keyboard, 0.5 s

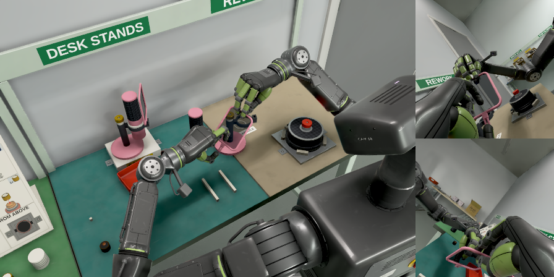R 68 624 719, -55 73 -42, -56 -69 -46, 1, tips 14 38 124, 25 52 126, 6 55 125, -10 40 63, -21 39 57. L 11 705 672, 61 64 47, -51 77 -38, 22, tips 17 -21 107, 17 -71 108, 6 -45 63, -10 -43 56, -22 -41 51. Base. Camera 1647, -3 71 71, 100 4 0

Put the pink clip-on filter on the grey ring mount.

R> d18 r13 w34 i6 e9 l10 x1 ring 0 1 -4 little -1 1 -2 L> a26 r28 s3 k3 q1 j3 z8 thumb -1 2 1 index -1 -5 0 middle 0 1 10 ring 0 3 8 little 0 1 4
